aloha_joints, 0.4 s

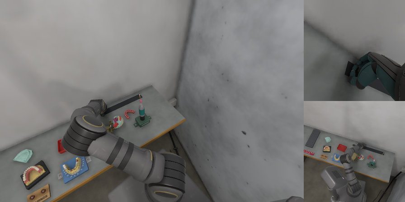R joints -41 57 -47 94 56 16 -8, 598 17 1, 0 0 -100, 92 -39 0, 0, tips 14 31 91, 16 46 92, 5 36 62. Torso joints 537. Base. Head -39 48. Camera 1 109 689, 52 -43 -74, -63 -78 0
[-0.720, 0.997, -0.821, 1.638, 0.986, 0.276, -0.135, 0.00, 0.014, 0.031, 0.091, 0.016, 0.046, 0.092, 0.005, 0.036, 0.062, 0.537, 0.000, 0.000, 0.000, -0.682, 0.830]

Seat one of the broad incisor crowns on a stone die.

[-0.719, 1.000, -0.821, 1.634, 0.985, 0.278, -0.133, 0.00, 0.015, 0.032, 0.089, 0.017, 0.042, 0.090, 0.005, 0.036, 0.059, 0.537, 0.000, 0.000, 0.000, -0.681, 0.830]
